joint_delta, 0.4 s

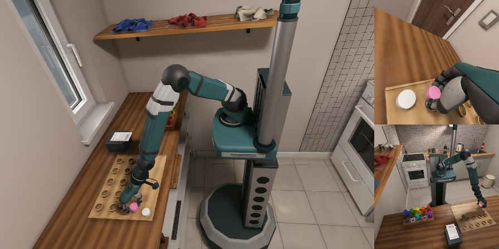R joints -40 47 107 -11 0, 496 381 44, 0 0 -100, 77 64 0, 29, tips 15 26 124, 22 70 125, 4 70 126. Torso joints 727. Base. Camera 118 817 870, 16 -76 -62, -99 -13 -10

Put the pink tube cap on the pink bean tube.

R572409614476502486t500507499i500495499m500497499 B500500500
